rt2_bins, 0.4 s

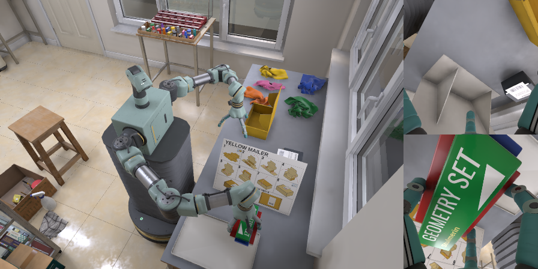R 616 -274 953, 0 0 -100, -100 1 0, 119, tips 0 -78 146, 53 32 149, -53 32 149. L 439 263 939, 10 -11 -99, 29 95 -8, 142, tips 0 102 133, 88 -51 134, -88 -51 134. Base. Camera 660 -761 2036, -27 61 -75, 93 37 -3

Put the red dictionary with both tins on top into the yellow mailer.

0 129 155 184 127 128 127 68 128 128 128 128 128 128 128 128 128 128 128 128 128 128 128 0 128 128 128 128 128 128 128 128 128 128 128 128
